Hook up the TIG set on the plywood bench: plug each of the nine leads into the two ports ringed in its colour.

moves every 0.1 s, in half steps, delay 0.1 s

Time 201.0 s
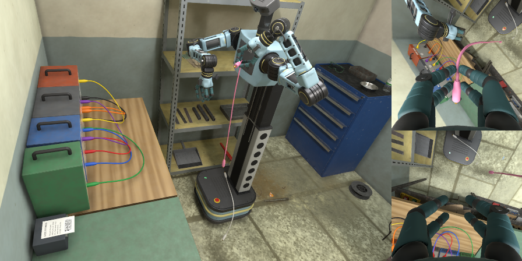C537 R537692588500600501561500421029t519477631i519523631m481523631r481477631e520649662 L569615543450583525574556463001t519510629i519493630m481488631r481514632e643624505

L503500506
hold
hold
L503498506
hold
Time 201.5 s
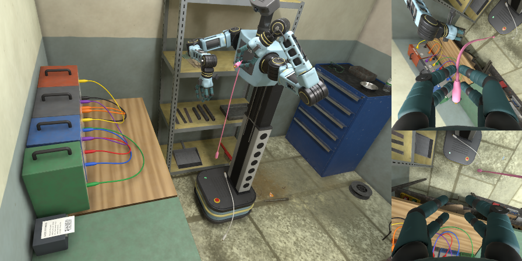C537 R538692588500600501561500421029t519477631i519523631m481523631r481477631e520649662 L569615543450583525574556463001t519510629i519493630m481488631r481514632e644624505

hold
hold
hold
hold
B501500500
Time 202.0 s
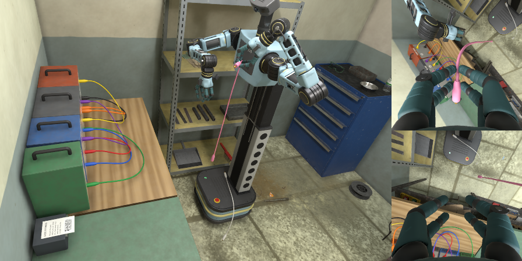C537 R537692588500600501561500421029t519477631i519523631m481523631r481477631e520649662 L569615544450583525574556463001t519510629i519493630m481488631r481514632e644624505

B502500500
B504500500
B506500500
B507500500
B508500500
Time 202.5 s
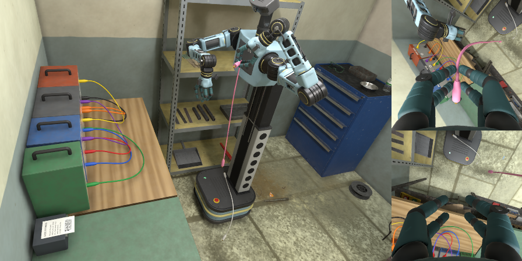C537 R536692588500600501561501421029t519477631i519523631m481523631r481477631e518649661 L568615543450583525574556463001t519510629i519493630m481488631r481514632e642624504

B509500500
B509500500
B509500500
B510501500
B510501500
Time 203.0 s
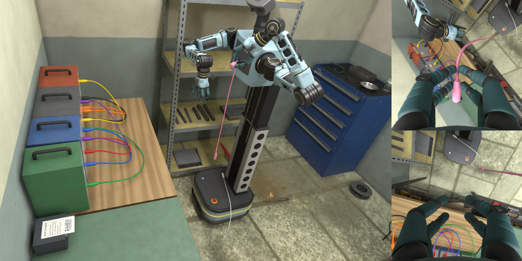C537 R531692586500600501561500421029t519477631i519523631m481523631r481477631e514649659 L563615541450583525574556463001t519510629i519493630m481488631r481514632e638624502

B510500500
B509500500
B509500500
B507500500
B506500501
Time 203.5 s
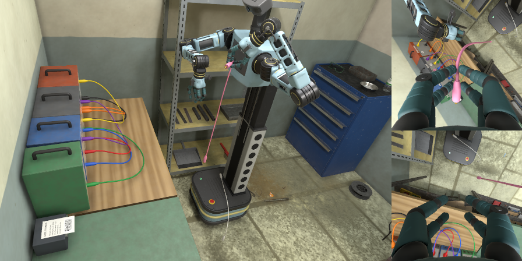C537 R527692584500600501561500421029t519477631i519523631m481523631r481477631e509649657 L558615539450583525574556463001t519510629i519493630m481488631r481514632e633624500

B505500500
hold
B501500500
hold
B502500500
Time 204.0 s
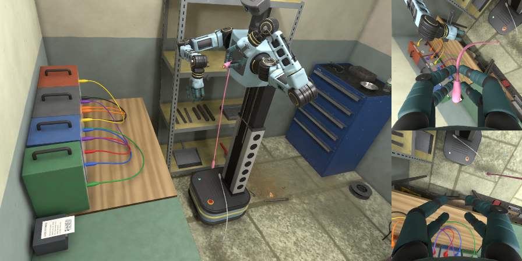C537 R525693583500600501561500421029t519477631i519523631m481523631r481477631e507649657 L556615538450583525574556463001t519510629i519493630m481488631r481514632e631624500

B504500500
B505500500
B506500500
B507500500
B508500500
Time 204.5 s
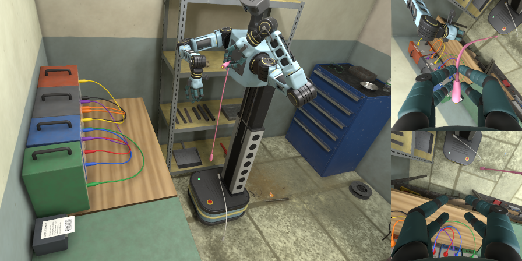C537 R523692583500600501561500421029t519477631i519523631m481523631r481477631e505649656 L554615538450583525574556463001t519510629i519493630m481488631r481514632e629624499

B509500500
B510500500
B510501500
B510501500
B510500500
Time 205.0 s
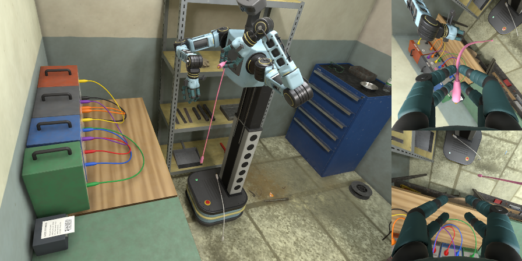C537 R518692581500600501561500421029t519477631i519523631m481523631r481477631e500649654 L550615536450583525574556463001t519510629i519493630m481488631r481514632e624624497

B510500500
B509500500
B508500500
B506500500
B505500500
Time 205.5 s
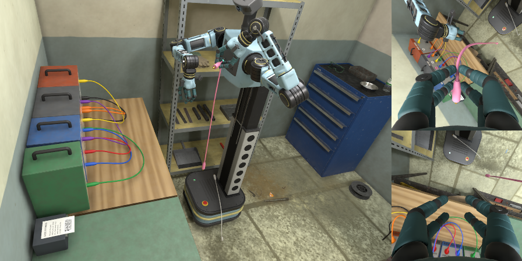C537 R513692579500600501561500421029t519477631i519523631m481523631r481477631e495649652 L545615534450583525574556463001t519510629i519493630m481488631r481514632e619624495

B504500500
hold
B501500500
B501500500
B503500501
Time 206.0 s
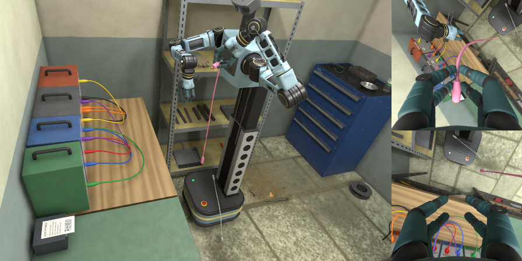C537 R512692578500600501561500421029t519477631i519523631m481523631r481477631e494649651 L543615533450583525574556463001t519510629i519493630m481488631r481514632e618624495

B504500500
B505500500
B507500500
B508500500
B509500500
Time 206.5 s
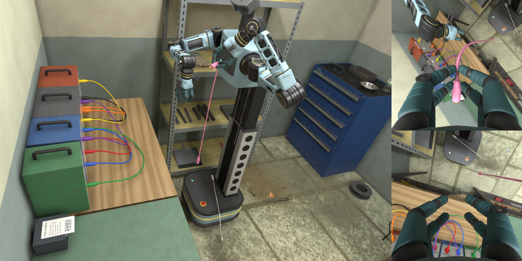C537 R509692577500600501561500421029t519477631i519523631m481523631r481477631e491649651 L541615533450583525574556463001t519510629i519493630m481488631r481514632e615624494

B509500500
B510500500
B510501500
B510501500
B510500500
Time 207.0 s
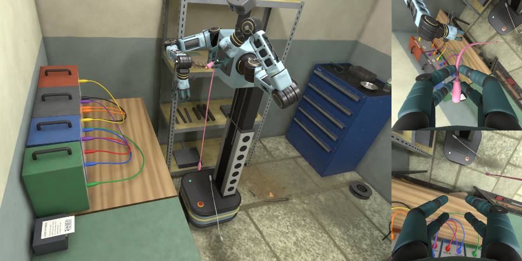C537 R505692576500600501561500421029t519477631i519523631m481523631r481477631e486649649 L536615531450583525574556463001t519510629i519493630m481488631r481514632e611624492

B509500500
B508500500
B507500500
B506500500
B505500500
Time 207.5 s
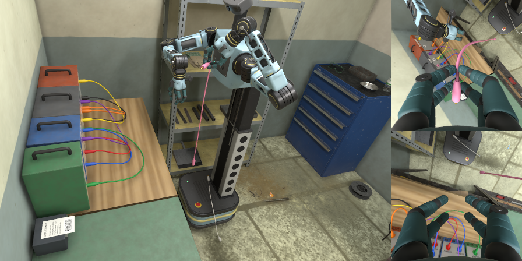C537 R500692574500600501561500421029t519477631i519523631m481523631r481477631e482649647 L531615529450583525574556463001t519510629i519493630m481488631r481514632e606624490

B503500500
hold
B501500500
B502500500
B503500500
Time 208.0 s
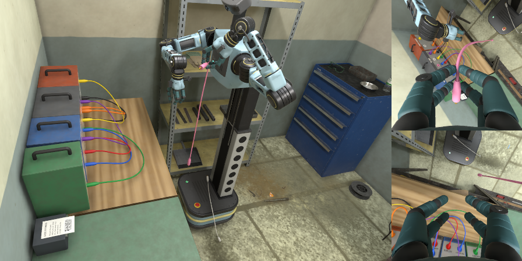C537 R499692573500600501561501421029t519477631i519523631m481523631r481477631e481649646 L530615528450583525574556463001t519510629i519493630m481488631r481514632e605624490

B505500500
B507500500
B508500501
B508500501
B509500500
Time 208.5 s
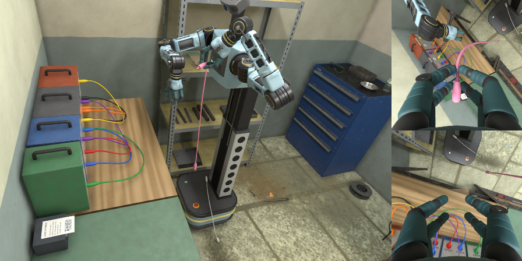C537 R496693572500600501561500421029t519477631i519523631m481523631r481477631e478649645 L527615527450583525574556463001t519510629i519493630m481488631r481514632e602624488

B510500499
B510500500
B510500500
B510501500
B509501500
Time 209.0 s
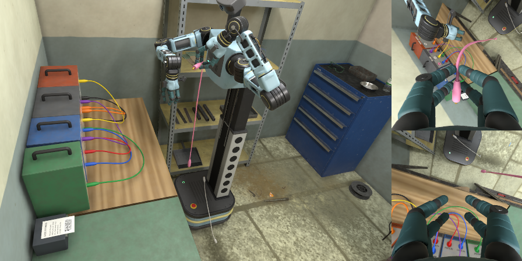C537 R491692570500600501561500421029t519477631i519523631m481523631r481477631e473649643 L522615525450583525574556463001t519510629i519493630m481488631r481514632e597624487

B508500500
B508500500
B507500500
B505500500
B504500500
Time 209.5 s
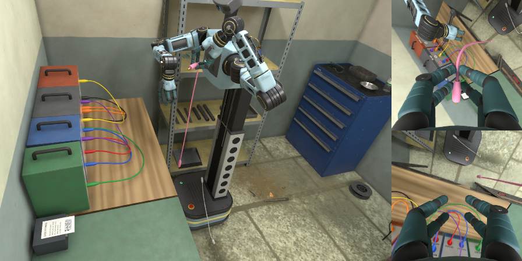C537 R487692568500600501561501421029t519477631i519523631m481523631r481477631e469649642 L518615524450583525574556463001t519510629i519493630m481488631r481514632e593624485

hold
hold
B501500500
B503500500
B504500500
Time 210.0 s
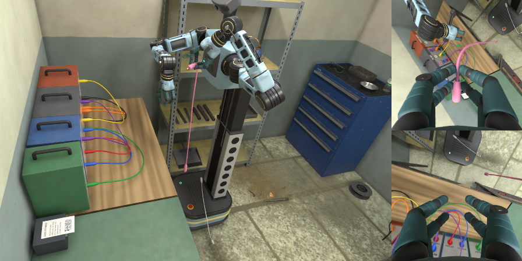C537 R486692568500600501561501421029t519477631i519523631m481523631r481477631e467649641 L517615523450583525574556463001t519510629i519493630m481488631r481514632e592624484

B505500500
B507500500
B508500500
B509500501
B510500501
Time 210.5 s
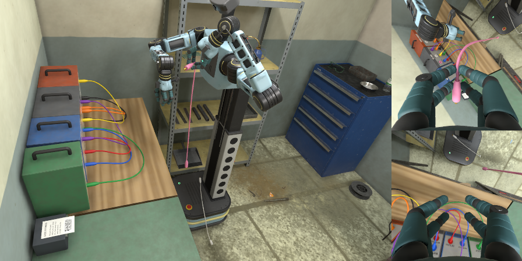C537 R482692567500600501561500421029t519477631i519523631m481523631r481477631e464649640 L514615522450583525574556463001t519510629i519493630m481488631r481514632e589624483

B510500500
B510500500
B510500500
B510500500
B509501500
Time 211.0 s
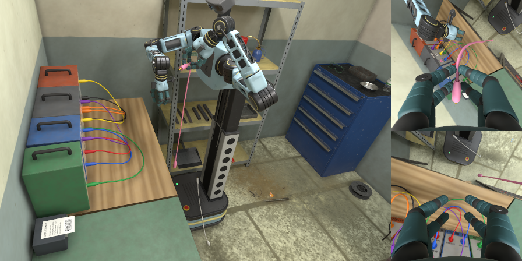C537 R477692565500600501561500421029t519477631i519523631m481523631r481477631e459649638 L509615520450583525574556463001t519510629i519493630m481488631r481514632e584624481

B508501500
B507500500
B506500500
B504500500
B502500500
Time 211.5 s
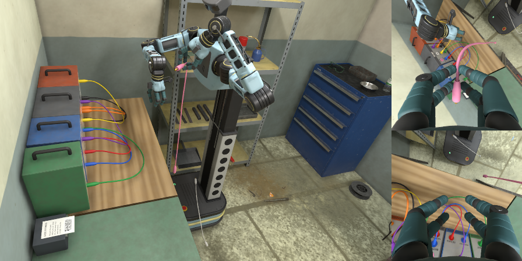C537 R474692563500600501561501421029t519477631i519523631m481523631r481477631e455649636 L505615518450583525574556463001t519510629i519493630m481488631r481514632e580624480

hold
B501500500
B502500500
B504500500
B505500500
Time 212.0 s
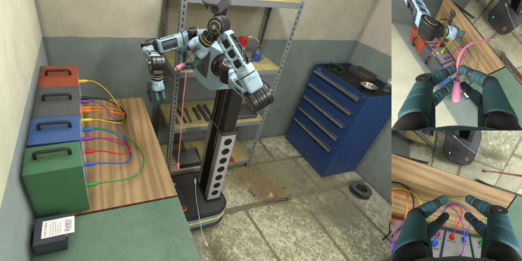C537 R473692563500600501561501421029t519477631i519523631m481523631r481477631e454649636 L505615518450583525574556463001t519510629i519493630m481488631r481514632e579624479

B507500500
B508500500
B509500500
B509500500
B510500500
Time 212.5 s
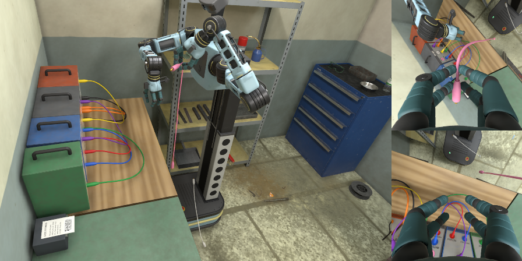C537 R469692561500600501561500421029t519477631i519523631m481523631r481477631e451649635 L500615517450583525574556463001t519510629i519493630m481488631r481514632e575624478

B510500500
B510500500
B509500500
B509501500
B509501500
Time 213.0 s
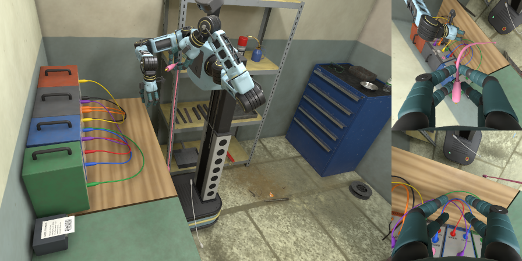C537 R464692559500600501561500421029t519477631i519523631m481523631r481477631e446649633 L495615515450583525574556463001t519510629i519493630m481488631r481514632e570624476

B508500500
B506500500
B504500500
B503500500
hold
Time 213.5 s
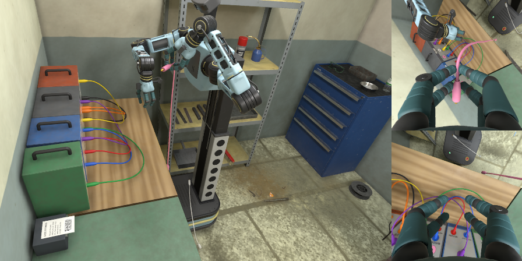C537 R460693558500600501561500421029t519477631i519523631m481523631r481477631e442649631 L492615513450583525574556463001t519510629i519493630m481488631r481514632e567624475

B501500500
B502500500
B503500500
B504500500
B506500500
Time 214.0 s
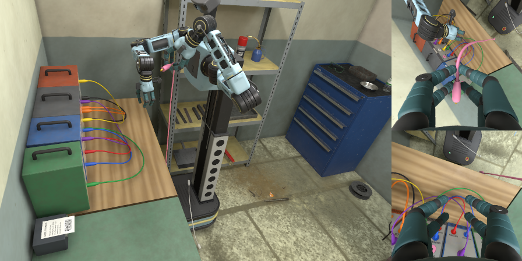C537 R460692558500600501561501421029t519477631i519523631m481523631r481477631e441649631 L491615513450583525574556463001t519510629i519493630m481488631r481514632e566624474

B508500500
B509500500
B509500500
B509500501
B510500501
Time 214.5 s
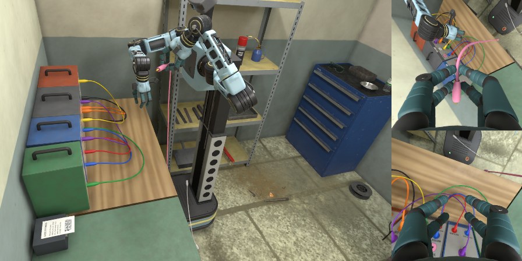C537 R455693556500600501561500421029t519477631i519523631m481523631r481477631e437649629 L487615511450583525574556463001t519510629i519493629m481488631r481514632e562624473

B510500500
B510501500
B509501500
B509500500
B508500500
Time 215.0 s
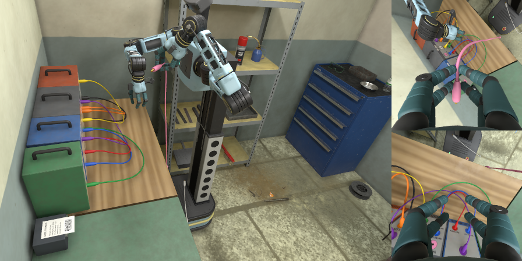C537 R451692554500600501561500421029t519477631i519523631m481523631r481477631e432649627 L482615509450583525574556464001t519510629i519493629m481488631r481514632e557624471

B507500500
B505500500
B504500500
hold
B501500500
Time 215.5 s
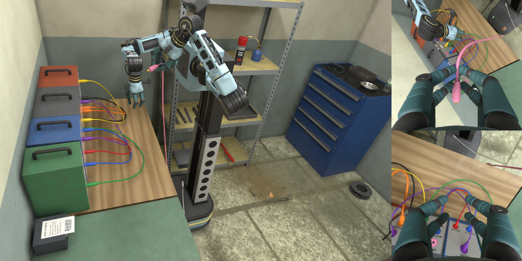C537 R447692553500600501561500421029t519477631i519523631m481523631r481477631e429649626 L479615508450583525574556463001t519510629i519493629m481488631r481514632e554624470

B501500500
B503500500
B504500500
B505500500
B507500500
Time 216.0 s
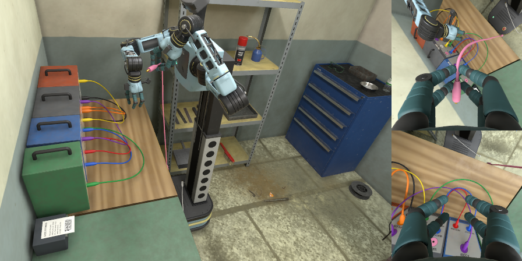C537 R447692552500600501561501421029t519477631i519523631m481523631r481477631e428649625 L478615508450583525574556464001t519510629i519493629m481488631r481514632e553624469

B508500500
B509500500
B509500500
B510500500
B510500500
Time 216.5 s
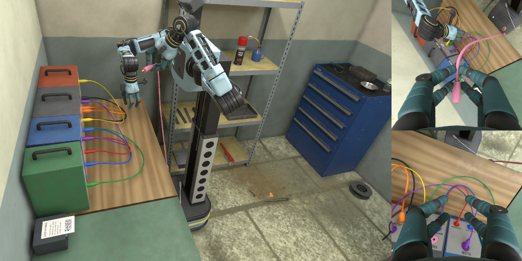C537 R442692551500600501561500421029t519477631i519523631m481523631r481477631e424649624 L474615506450583525574556464001t519510629i519493629m481488631r481514632e549624468

B510500500
B510500500
B509501500
B508501500
B507500500
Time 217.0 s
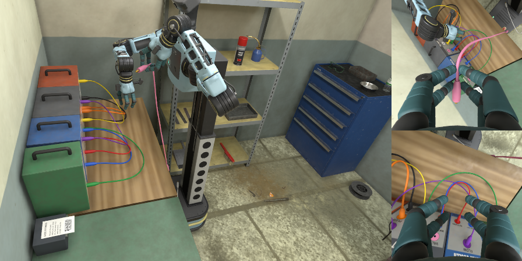C537 R437692549500600501561500421029t519477631i519523631m481523631r481477631e419649622 L469615504450583525574556464001t519510629i519493629m481488631r481514632e544624466

B506500500
B505500500
hold
B501500500
B502500500
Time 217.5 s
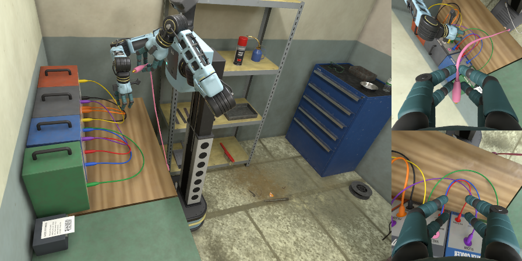C537 R434692548500600501561500421029t519477631i519523631m481523631r481477631e416649621 L466615503450583525574556464001t519510629i519493629m481488631r481514632e541624464

B506500500
B508500500
B507500500
hold
hold
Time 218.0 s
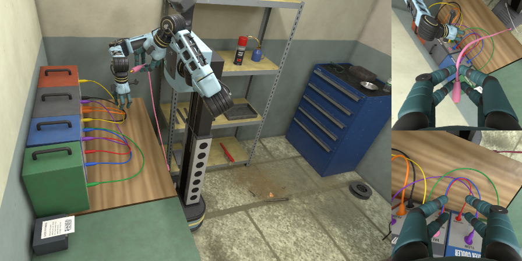C537 R432693547500600501561500421029t519477631i519523631m481523631r481477631e414649620 L463615502450583525574556464001t519510629i519493629m481488631r481514632e538624463

hold
hold
hold
hold
L496500501
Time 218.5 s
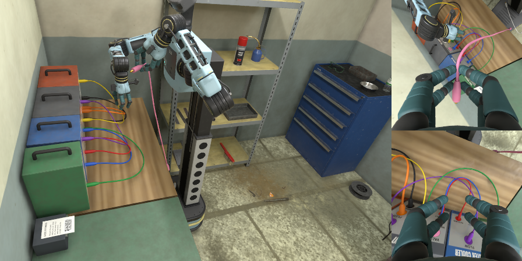C537 R432692547500600501561501421029t519477631i519523631m481523631r481477631e413649620 L464615502450583525574556463001t519510629i519493629m481488631r481514632e538624464

hold
hold
hold
hold
hold
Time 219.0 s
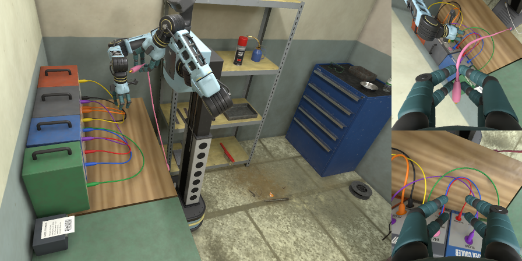C537 R432692547500600501561500421029t519477631i519523631m481523631r481477631e413649620 L464615502450583525574556464001t519510629i519493629m481488631r481514632e539624464

hold
hold
hold
hold
R503498506
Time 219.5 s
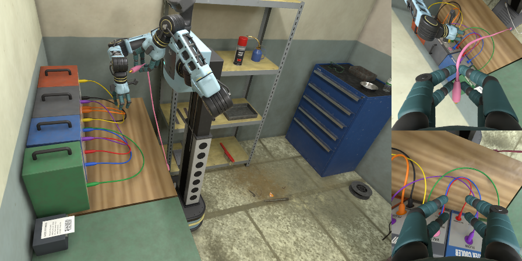C537 R432693547500600501561500421029t519477631i519523631m481523631r481477631e413649620 L463615502450583525574556464001t519510629i519493629m481488631r481514632e538624464

R498500515500504500500 L500494506
R492502529500508500500 L496488507
R481504556500516500500 L490480510500502500500
R473506583500522500500 L484470512
R464506608500528500500 L477458516500504500500
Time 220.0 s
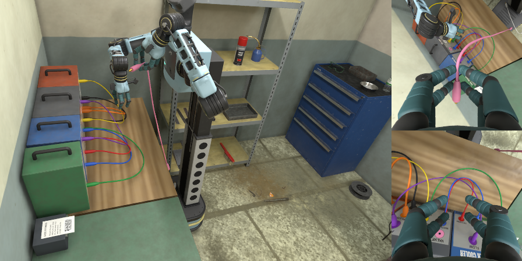C537 R430693551500600501558501418029t519477631i519523631m481523631r481477631e412650624 L463613502450583526574556463001t519510629i519493629m481488631r481514632e533625462

R459508623500534500500 L472448520499504501500e394486495
R457508633500536500500 L462440527499506501500e401464505
R457508636500538500500 L455438534497508500500e416448513
R457510636501538499500 L446448542499510499500e429444517
R456510634501538499500 L440462547497510497500e443444521
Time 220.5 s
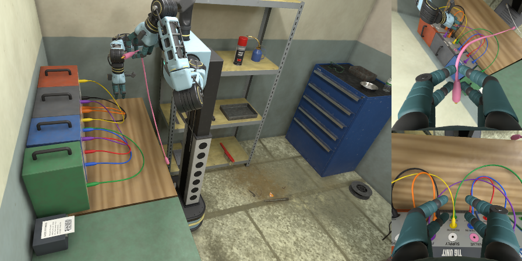C537 R421695577500600499535500406029t519477631i519523631m481523631r481477631e412651653 L455602506451583527573556460001t519510629i519493629m481488631r481514632e510620461

R457510633501538499500 L434478553497510497500e451452521
R458508632501538501500 L436490557497510497500e458454523
R462508623501534501500 L447496566499510499500e457462524
R466506608501530501500 L459500574499508499500
R474504581501522499500 L474500581499506499500
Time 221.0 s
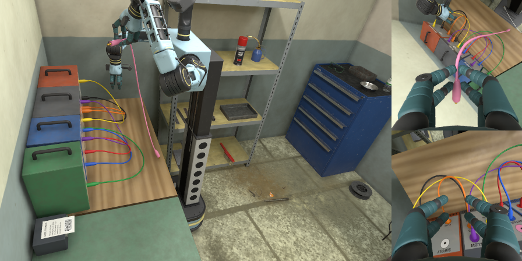C537 R411697606500600499507499400029t519477631i519523631m481523631r481477631e425645682 L441597518457585529571552453001t519510629i519493629m481488631r481514632e498609466

R484502553501514499500 L484500586
R491502525501508501500 L493500586499502499500
R498500510501504501500 L498500586t500478487i500533476m500537474r500460472
L503500585m500536475r500461473
L504498586500500500500m500537474r500460472
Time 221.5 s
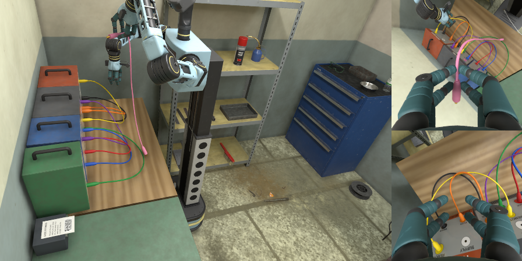C537 R407698618500600500496500400029t519477631i519523631m481523631r481477631e432641690 L437597537459587529571550450001t519510629i519493629m481488631r481514632e487603474

L504498589t500480489i500530479m500534478r500463476e464466544
L504498589499500499500t500481489i500529480m500533479r500464477e467464547
L503498588t500480489i500530479m500534478r500463476e468466551
L503500585t500477487i500534476m500538474r500460472e468470554
L503500579501500499500t500475485i500536472m500540470r500457468e471474551
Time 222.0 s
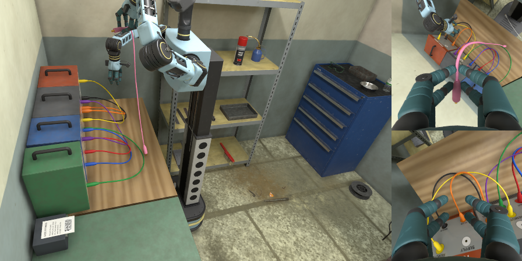C537 R407698618500600500496500400029t519477631i519523631m481523631r481477631e432640690 L437597557460587527571549450001t519510629i519493630m481487631r481514632e479595484

L503500571
L502498558501500499500
L504498545
L505498531500500500500
L504498519
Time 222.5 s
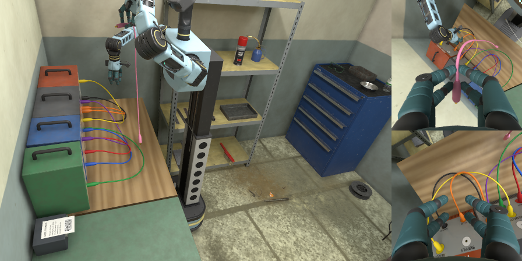C537 R407698618500600500496500400029t519477631i519523631m481523631r481477631e432640690 L436597573461588527572548450001t519510629i519493630m481488631r481514632e474589495

L503498509
hold
L504500499
hold
hold
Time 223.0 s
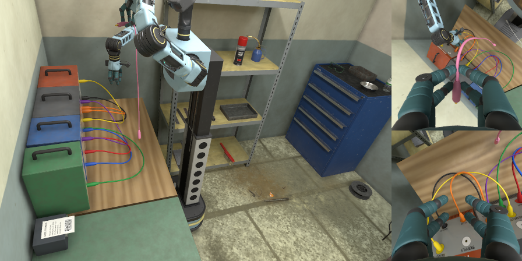C537 R407698618500600500496500400029t519477631i519523631m481523631r481477631e432640690 L436597576461588527572548450001t519510629i519493630m481488631r481514632e473589497

hold
hold
R503500497 L504498496
R504498496 L507498493
hold
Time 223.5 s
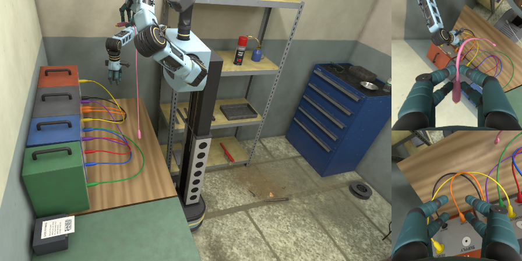C537 R407698618500600500496500400029t519477631i519523631m481523631r481477631e432640690 L436597576461588527572548450001t519510629i519493630m481488631r481514632e473589497

hold
hold
hold
L504500493
L508500485
